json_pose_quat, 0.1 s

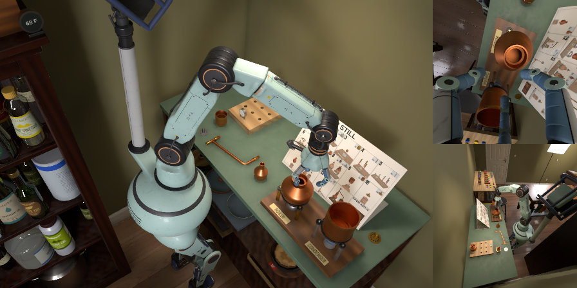R 304 -358 1124, 0 0 -100, 98 -18 0, 66, tips 0 -46 147, 34 19 147, -33 19 147. Base. Camera -386 -792 2157, 38 54 -75, 82 -57 0
{"arm": {"position": [0.304, -0.358, 1.124], "rotation": [0.001, -0.768, -0.641, -0.002], "gripper": 0.066, "thumb": [0.000, -0.046, 0.147], "index": [0.034, 0.019, 0.147], "middle": [-0.033, 0.019, 0.147]}, "base": [0.000, 0.000, 0.000]}

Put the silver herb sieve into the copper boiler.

{"arm": {"position": [0.301, -0.304, 1.113], "rotation": [0.004, -0.768, -0.641, -0.004], "gripper": 0.046, "thumb": [0.000, -0.034, 0.147], "index": [0.026, 0.015, 0.147], "middle": [-0.026, 0.015, 0.147]}}
